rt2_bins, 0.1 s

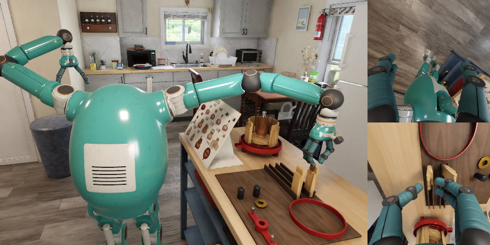R -182 -753 160, 0 0 -100, -20 98 0, 24, tips 0 -21 145, 12 20 147, -12 20 146. L 323 324 338, 0 0 -100, 64 -77 0, 126, tips 0 75 145, 12 -74 147, -12 -74 147. Base. Camera -942 -246 605, 93 -2 -36, -2 -100 1

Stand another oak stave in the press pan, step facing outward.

0 128 128 123 128 128 128 225 128 129 128 128 127 128 128 128 128 128 128 128 128 128 128 0 128 128 128 128 128 128 128 128 128 128 128 128
